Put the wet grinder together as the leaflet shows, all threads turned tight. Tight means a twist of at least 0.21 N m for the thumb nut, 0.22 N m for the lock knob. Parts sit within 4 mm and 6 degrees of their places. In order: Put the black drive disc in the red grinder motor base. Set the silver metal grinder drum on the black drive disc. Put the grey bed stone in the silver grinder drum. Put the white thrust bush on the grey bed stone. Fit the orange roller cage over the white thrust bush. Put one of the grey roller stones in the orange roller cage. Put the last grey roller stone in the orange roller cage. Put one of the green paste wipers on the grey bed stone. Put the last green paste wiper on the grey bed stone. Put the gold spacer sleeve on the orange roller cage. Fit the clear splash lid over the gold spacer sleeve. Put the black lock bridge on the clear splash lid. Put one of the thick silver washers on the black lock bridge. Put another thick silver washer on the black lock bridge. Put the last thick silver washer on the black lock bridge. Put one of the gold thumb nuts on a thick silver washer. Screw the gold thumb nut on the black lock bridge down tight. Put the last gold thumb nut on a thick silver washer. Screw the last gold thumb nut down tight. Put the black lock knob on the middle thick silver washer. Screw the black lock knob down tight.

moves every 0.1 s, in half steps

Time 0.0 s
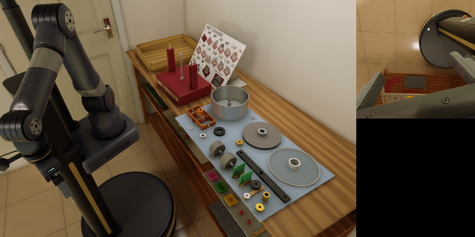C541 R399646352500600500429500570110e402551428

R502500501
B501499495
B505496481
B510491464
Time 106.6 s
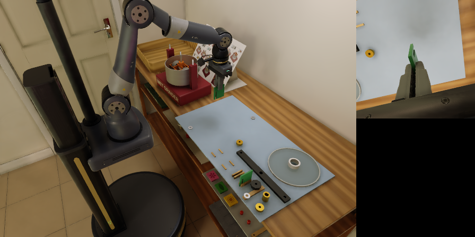C541 R533652480500600500452500588004e460556457

R487460597502498501500
R487460597
R486458599
R486460599
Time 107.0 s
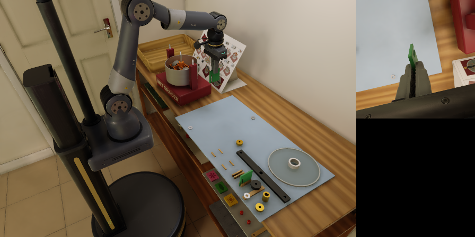C541 R530643501499600500452500588004e459557464

R483462600
R478466599
R474472598500498500500
R470478598
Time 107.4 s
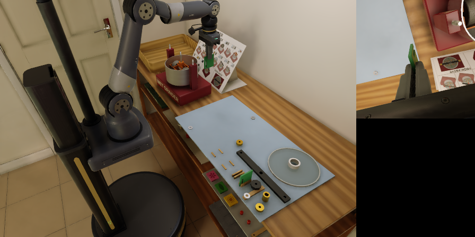C541 R525637524499600499451500587004e459559473

R465484597
R460488598
R455494598503498499500
R450498594
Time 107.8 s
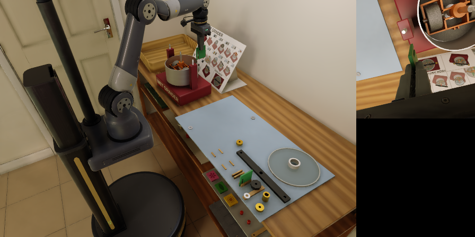C541 R516635545500600500450500587004e459563483

R447504592
R446510589
R449516582
R459534564
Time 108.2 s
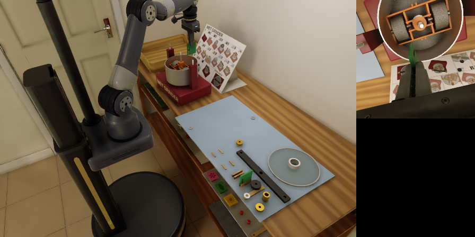C541 R504638564500600500450500587004e457568494

R473552542
R486560520
R494558505
R498548499
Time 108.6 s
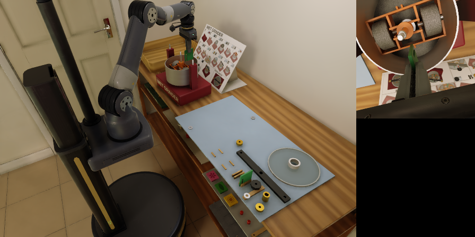C541 R502651569499600500450500587004e457572499

R499536497
R501516496
R501504496
R499498497
hold
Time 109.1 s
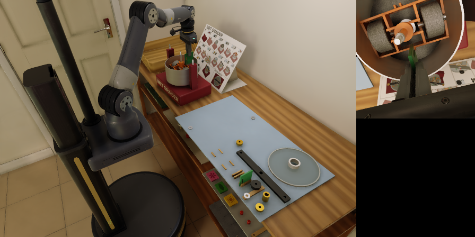C541 R502655569500600500450500587004e458573500

hold
hold
R501496496
R502496494
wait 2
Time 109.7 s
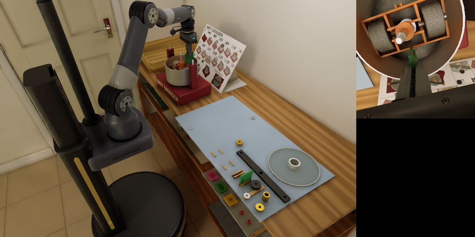C541 R502654568500600500450500587004e458573500

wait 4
R501506496500498500500
R501514496500496500500
R501516496
R498512496
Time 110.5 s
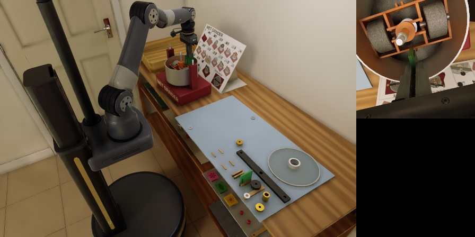C541 R502657568499600500449500586004e458573500

R499506497
hold
R499498497
hold
R499500497
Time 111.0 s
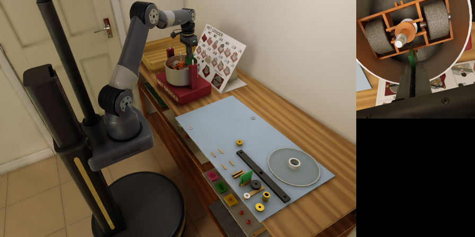C541 R502658568500600500449500586004e458573500

R499512497
R499526497
R498534499500498500500
R498534499
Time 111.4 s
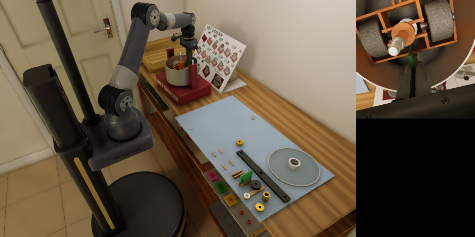C541 R502664568499600500448500586004e459575502

R499528497
R499518497
hold
hold
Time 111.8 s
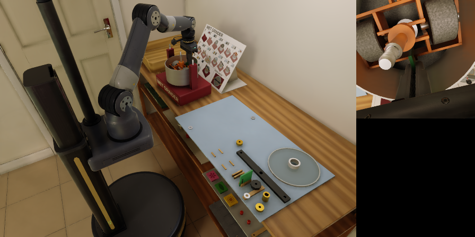C541 R502668568499600500448500585004e460576503

hold
R499500497500500500515
hold
hold
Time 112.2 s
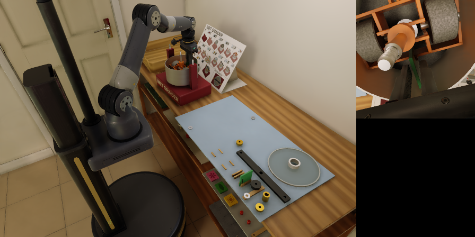C541 R502668568499600500448500585019e460576503

hold
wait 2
R499482497
R499464497
R500442493
